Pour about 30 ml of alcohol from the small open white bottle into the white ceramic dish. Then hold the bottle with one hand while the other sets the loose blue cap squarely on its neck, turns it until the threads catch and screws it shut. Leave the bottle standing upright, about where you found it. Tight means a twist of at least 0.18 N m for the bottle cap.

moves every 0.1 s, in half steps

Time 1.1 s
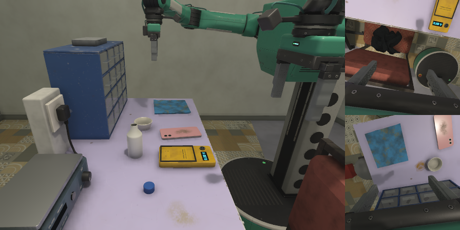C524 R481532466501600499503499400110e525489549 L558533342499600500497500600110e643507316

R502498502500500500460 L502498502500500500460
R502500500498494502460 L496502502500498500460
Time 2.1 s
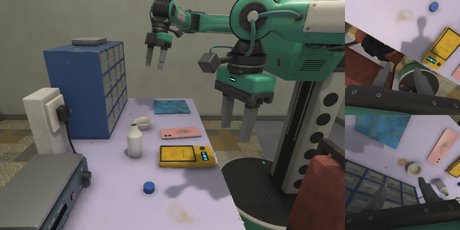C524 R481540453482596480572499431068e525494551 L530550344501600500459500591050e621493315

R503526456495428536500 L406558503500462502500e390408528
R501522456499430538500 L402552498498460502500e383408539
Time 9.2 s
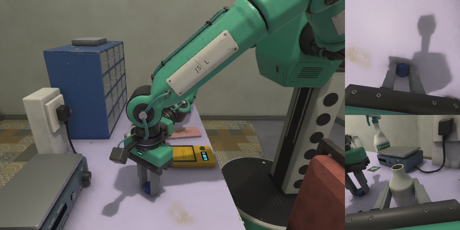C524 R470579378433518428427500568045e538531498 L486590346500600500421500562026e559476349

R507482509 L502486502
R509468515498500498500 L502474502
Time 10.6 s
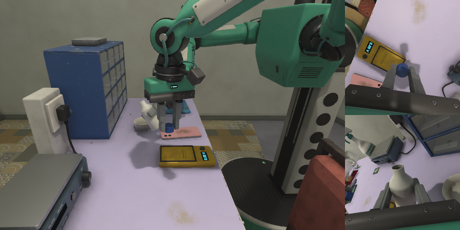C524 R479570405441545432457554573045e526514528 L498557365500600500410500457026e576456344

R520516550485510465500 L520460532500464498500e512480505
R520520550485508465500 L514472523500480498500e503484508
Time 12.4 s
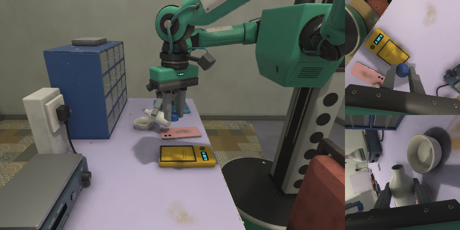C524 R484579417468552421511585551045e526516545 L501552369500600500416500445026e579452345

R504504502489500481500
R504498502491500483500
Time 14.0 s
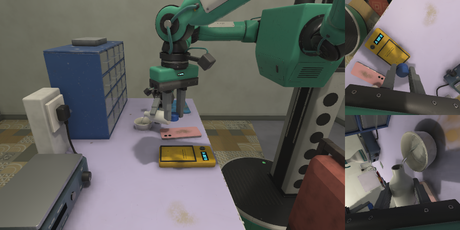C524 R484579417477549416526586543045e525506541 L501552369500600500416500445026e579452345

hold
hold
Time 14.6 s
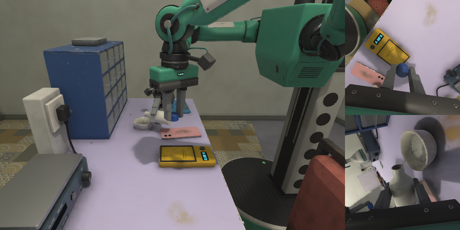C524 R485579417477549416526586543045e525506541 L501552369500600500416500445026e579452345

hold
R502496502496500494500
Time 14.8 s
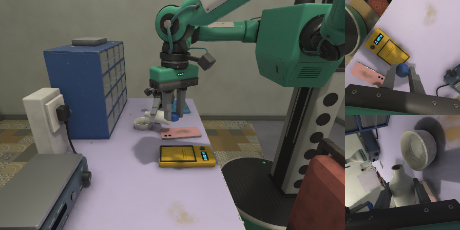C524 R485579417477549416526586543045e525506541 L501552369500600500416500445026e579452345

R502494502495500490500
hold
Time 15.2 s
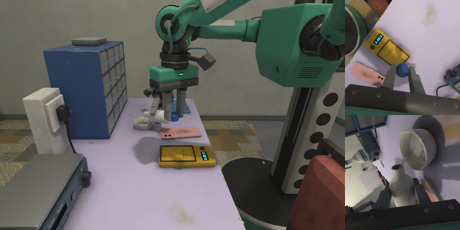C524 R485578417479548415530586541045e525502539 L501552369500600500416500445026e579452345

L502496504
hold
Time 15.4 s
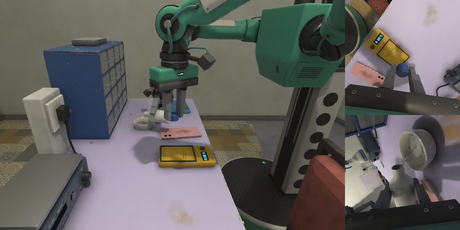C524 R485578417479548415530586541045e525502539 L500552369500600500416500445026e579452345

hold
hold
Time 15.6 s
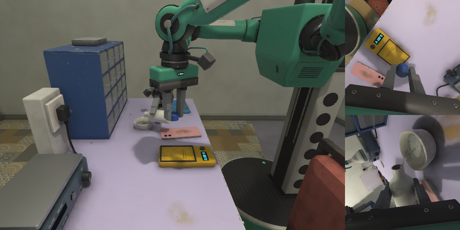C524 R485578417479548415530586541045e525502539 L501552369500600500416500445026e579452345

R504496502496500496500
R502494502495500492500
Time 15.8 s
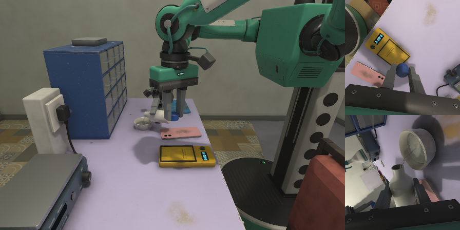C524 R485578417480547414532586539045e525502539 L501552369500600500416500445026e579452345

R502494502497500492500
R502496502500500498500
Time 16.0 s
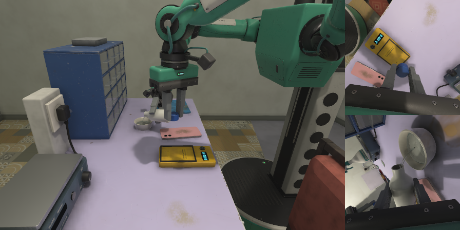C524 R485578417482547414534586539045e525499537 L500552369500600500416500445026e579452345

R504500502504500506500
R504504502507500515500
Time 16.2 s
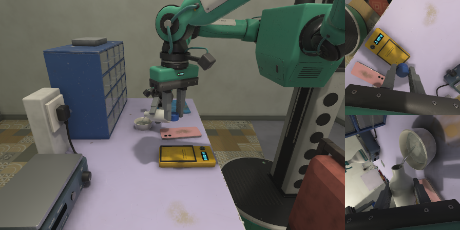C524 R485578417480548414531586540045e525500537 L501552369500600500416500445026e579452345

R506508502510500523500
R506508500514500529500
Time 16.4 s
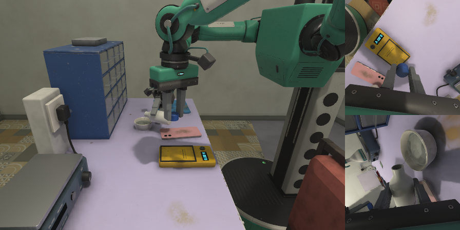C524 R485579417476550417524586544045e525506541 L501552369500600500416500445026e579452345

R504502502515500533500
R500492502517500533500
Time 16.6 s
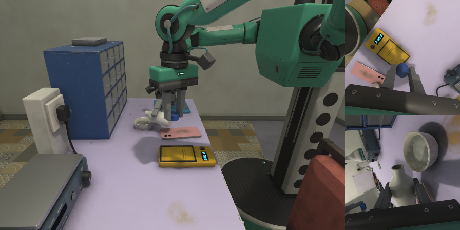C524 R485580417470551420513586550045e525514545 L500552369500600500416500445026e579452345

R500484502517500533500
R498480502515500533500
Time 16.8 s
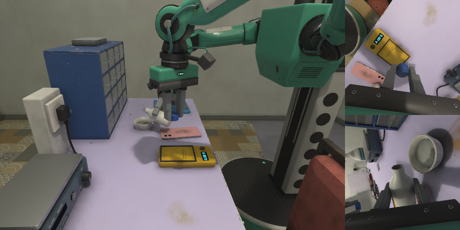C524 R485578417464553423503583555045e526518546 L501552369500600500416500445026e579452345

R498488504515500533500
R496494504516500531500
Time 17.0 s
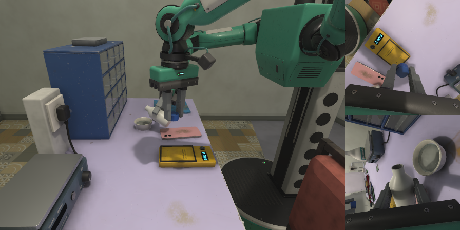C524 R484577418458552426494580560045e526520546 L501552369500600500416500445026e579452345

R498496504512502525500
R500494504509502519500
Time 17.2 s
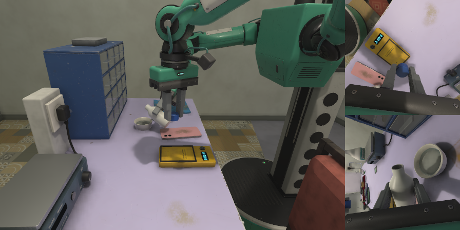C524 R484577418453552429488576564045e526521545 L500552369500600500416500445026e579452345

hold
hold
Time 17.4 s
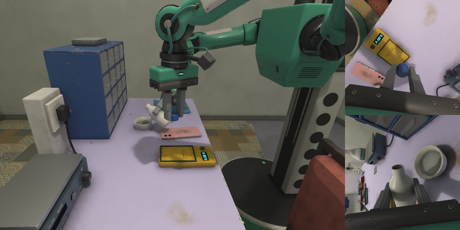C524 R484577418451552429486575565045e527522545 L501552369500600500416500445026e579452345

hold
hold
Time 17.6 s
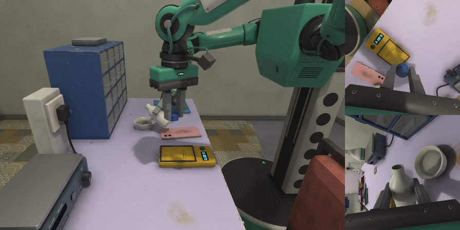C524 R484577418452552429486575565045e527522545 L500552369500600500416500445026e579452345

hold
R500498502
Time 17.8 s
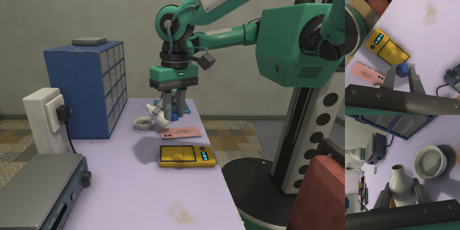C524 R484577418452552429486575565045e527522545 L500552369500600500416500445026e579452345

hold
hold
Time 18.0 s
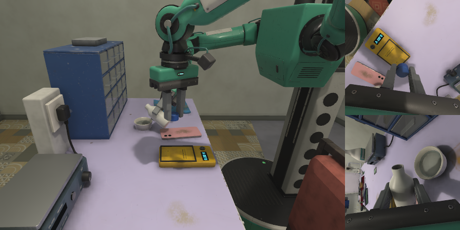C524 R484577418452552429486575565045e526522545 L501552369500600500416500445026e579452345

hold
R504494502502500504500
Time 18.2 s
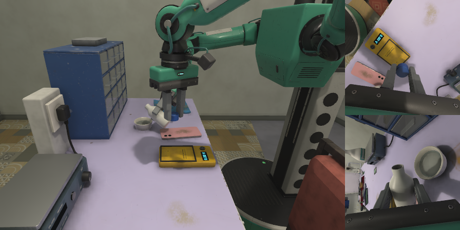C524 R484577418451552429486575565045e526522545 L501552369500600500416500445026e579452345

R506490502505502508500
R510484505509506515500 L503496510
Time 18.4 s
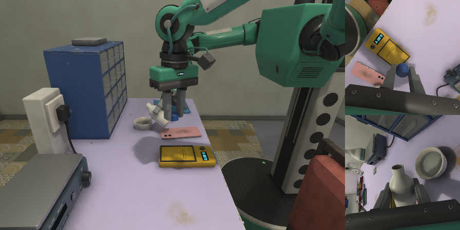C524 R484576418449551431484573567045e526521545 L501552369500600500416500445026e579452345

R514480505510508521500 L504494522500504500500
R518478505514510527500 L505490544500508500500e490508501
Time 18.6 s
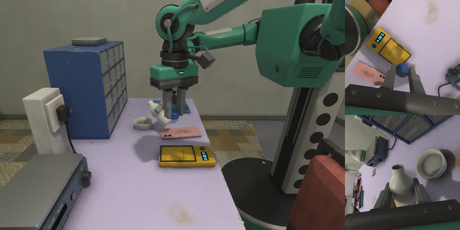C524 R485574418443550435480568570045e526522545 L501552372500600500415500447026e579451346

R520476506518512529500 L505488565500510500500e486508503
R522478504520512530500e498498470 L508486585500514500500e479500516
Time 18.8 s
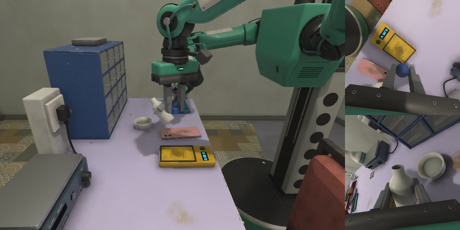C524 R487572419435548441476561576045e526521543 L501551379500600500413500450026e578452346

R522480504520512530500 L508482599500516500500e472504520
R522484506520512530500 L510480607500518500500e470502524
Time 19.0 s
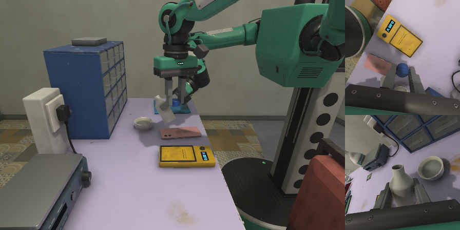C524 R489570419428544447473553581045e526521539 L502549390500600499410500456026e575451348

R522484504522512530500 L508480607502518500500e466504523
R524490502522512530500 L508482603502518500500e462506527
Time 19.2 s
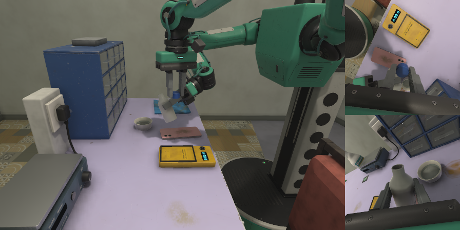C524 R492569419421540454471543586045e526520535 L503547401500600500408500462026e572451351

R522494500522514528500 L509486597500518500500e461502535
R522496500522514528500 L508496585500516500500e465500537
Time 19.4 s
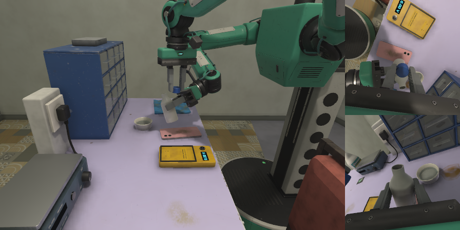C524 R494569419415536461472533590045e526519530 L504546410500600499405500468026e569451354

R522498500524512528500 L509506567502512500500e468512524
R524502498524512528500 L507516541502506500500e474528504
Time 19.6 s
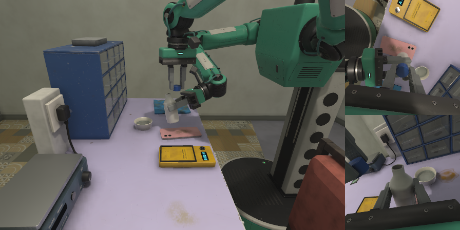C524 R496569419410530467473522594045e527518524 L504547416501600500404501471026e566452357

R524504496524512526500 L505522516e480528496
R522506496522512522500 L504522502500502502500e488520497
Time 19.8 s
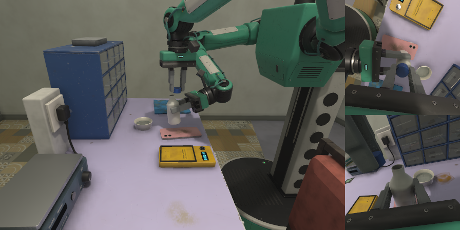C524 R498569418407524473475511596045e528519518 L505550417501600500404501472026e564454357

R518506497521510520500 L504514500
R514506499515508515500
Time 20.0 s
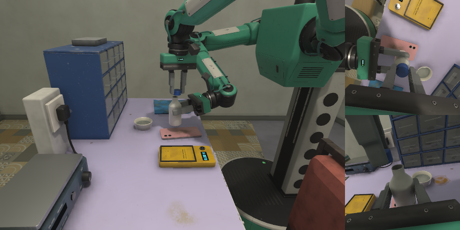C524 R500570418404520478478503598045e530519512 L505551417500600500404500473026e563455357

R508504501509504509500 L502500502
hold
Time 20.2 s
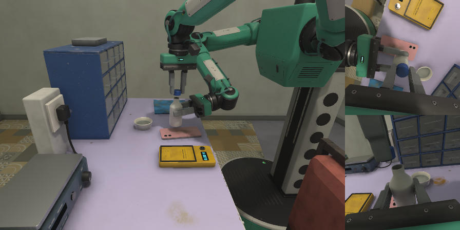C524 R500571418404518480479500598045e531519510 L505551417500600500404500473026e563455357

hold
hold
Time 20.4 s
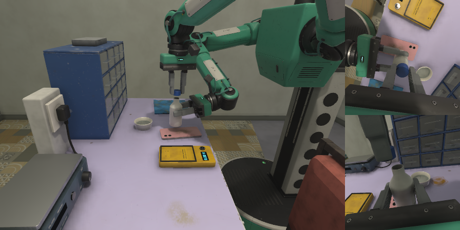C524 R500571418404518480479500598045e531519510 L505552417500600500404500473026e563455357

L503500512508482501500
L502504520516468501500
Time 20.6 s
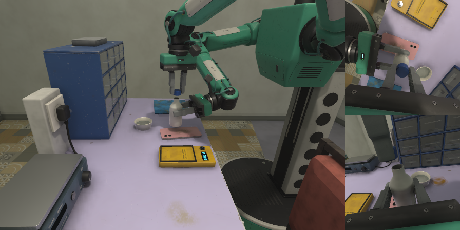C524 R500571418404518480479500598045e531519510 L505552418499600504406501465026e563455356

L501512516520474504500
L502516506518490503500
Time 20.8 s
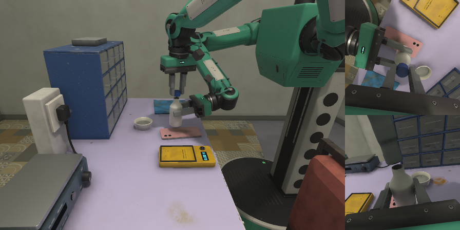C524 R500571418404518479479500598045e531519510 L505553420498599510409502458026e564457354

L504516500
L502512500504500500500
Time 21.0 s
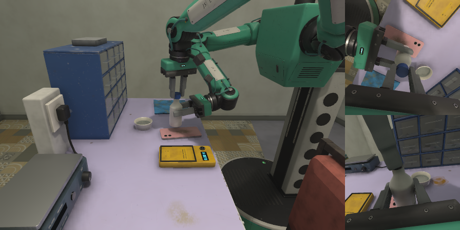C524 R500571417404518479479500598045e531519510 L505555419498599513409503458026e565459352

L502508506
hold
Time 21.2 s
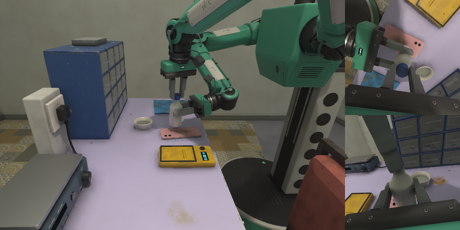C524 R500571418404518480479500598045e531519510 L505556420498599514409504458026e564460352

L501500508
R504496500 L501500508
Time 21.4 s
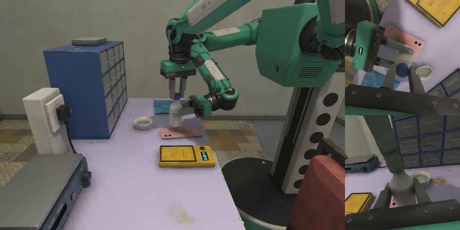C524 R500571418404518480479500598045e531520510 L505556420498599514409504458026e564459352

L499502508
L500500506498500500500
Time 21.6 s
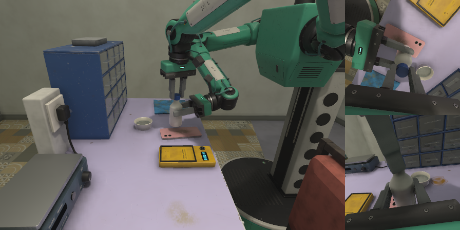C524 R500571418404518480479500598045e531520510 L504556420498599513409504458026e564459353

L502500506492500499500
L502500504486500499500
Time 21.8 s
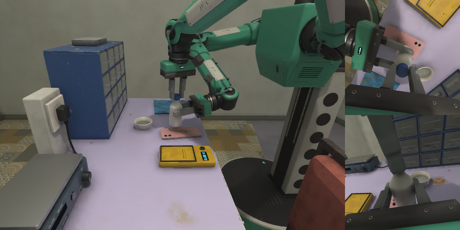C524 R500571418404518480480500598045e531520510 L505557421498600509410502457026e563459355

L502500502484500499500e480494529
L502500500484500497500
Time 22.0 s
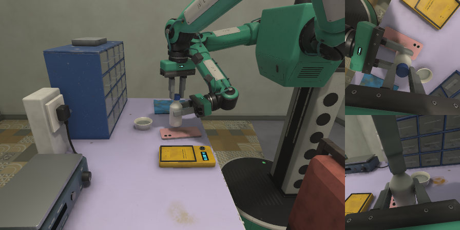C524 R500571418404518480479500598045e531520510 L505557421499600503410501457026e561457358

L502500500488500497500
hold
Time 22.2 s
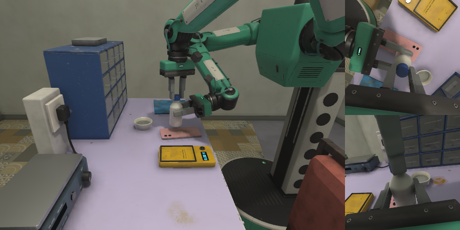C524 R501571418404518480479500598045e531519510 L505557420500600500410500457026e560456360

hold
hold
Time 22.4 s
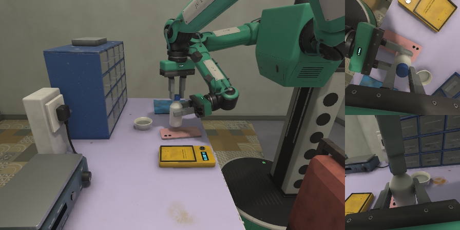C524 R501571418404518480479500598045e531519510 L505557420500600500410500457026e560456360

L502500502
L502502502
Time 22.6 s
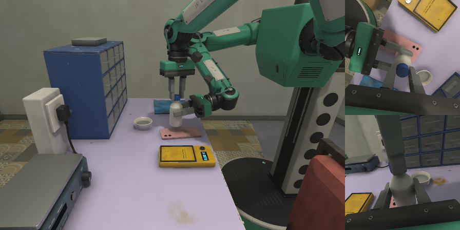C524 R501571418404518480479500598045e531519510 L505557420500600500410500457026e560456360

L502504502500504500500e494514494
R502498502500498502500 L502504502500510500500
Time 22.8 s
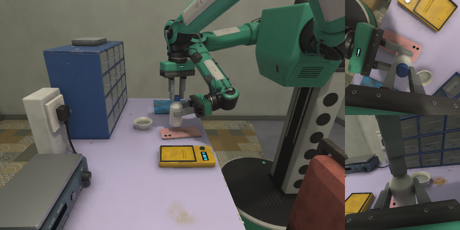C524 R501571418404518479479500598045e531519510 L505558420500600500409500459026e559457360

R502498500500494502500 L500504502500532500500
R502498500500488500500 L500502502500554500500
